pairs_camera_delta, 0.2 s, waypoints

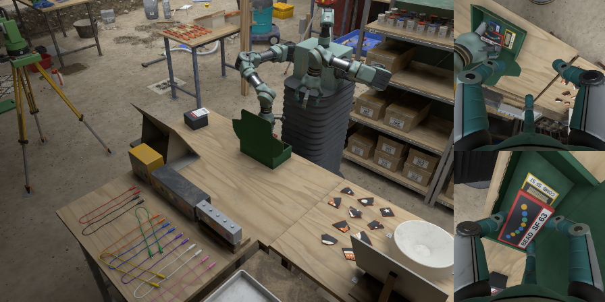R 209 -87 1971, 3 80 60, -71 44 -55, 59, tips 0 -47 147, 27 18 145, -26 19 145. L 385 -236 1767, -10 81 58, 98 -1 19, 86, tips 0 51 147, 44 -26 146, -44 -26 146. Base. Camera 2030, -4 -80 -60

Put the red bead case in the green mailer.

R: position x=-8 y=+63 z=+39 rotation rx=+0.0 ry=-0.2 rz=-0.2 grip=-15 thumb thumb_x=+0 thumb_y=+24 thumb_z=-5 index index_x=-2 index_y=-15 index_z=-2 middle middle_x=+3 middle_y=-16 middle_z=-4 | L: position x=-1 y=+1 z=+0 rotation rx=+0.0 ry=+0.6 rz=+0.3 grip=-1 thumb thumb_x=+0 thumb_y=+0 thumb_z=+0 index index_x=+0 index_y=+0 index_z=+0 middle middle_x=+1 middle_y=+0 middle_z=+0 | base forward=+0 left=+0 turn_left=+0.0
